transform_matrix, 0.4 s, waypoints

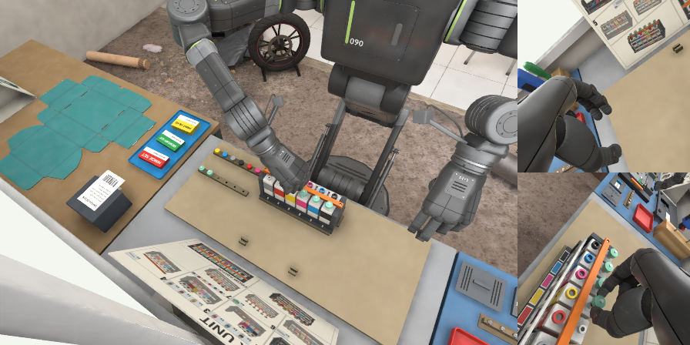R 441 -24 133, 0 0 -100, 0 100 0, 5, tips 15 32 124, 16 60 125, 7 45 65, -10 42 58, -22 42 52. L 422 257 203, 0 0 -100, -100 1 0, 40, tips 15 -19 124, 24 -74 125, 6 -74 125, -10 -41 66, -22 -39 59. Base. Camera 787 156 772, -44 -35 -83, -53 84 -8
right matrix: -1.000 0.002 0.002 0.441 0.002 1.000 -0.002 -0.024 -0.002 -0.002 -1.000 0.133; gripper: 0.005; thumb: 0.015 0.032 0.124; index: 0.016 0.060 0.125; middle: 0.007 0.045 0.065; ring: -0.010 0.042 0.058; little: -0.022 0.042 0.052
left matrix: -0.008 -1.000 -0.004 0.422 -1.000 0.008 0.000 0.257 0.000 0.004 -1.000 0.203; gripper: 0.040; thumb: 0.015 -0.019 0.124; index: 0.024 -0.074 0.125; middle: 0.006 -0.074 0.125; ring: -0.010 -0.041 0.066; little: -0.022 -0.039 0.059
base: 0.000 0.000 0.000

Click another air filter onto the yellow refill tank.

right matrix: -1.000 0.007 -0.003 0.441 0.007 1.000 0.003 -0.024 0.003 0.003 -1.000 0.125; gripper: 0.000; thumb: 0.016 0.039 0.122; index: 0.016 0.054 0.123; middle: 0.006 0.045 0.065; ring: -0.010 0.042 0.057; little: -0.021 0.041 0.052
left matrix: -0.003 -1.000 -0.001 0.422 -1.000 0.003 0.003 0.258 -0.003 0.001 -1.000 0.203; ring: -0.010 -0.041 0.065; little: -0.021 -0.040 0.060
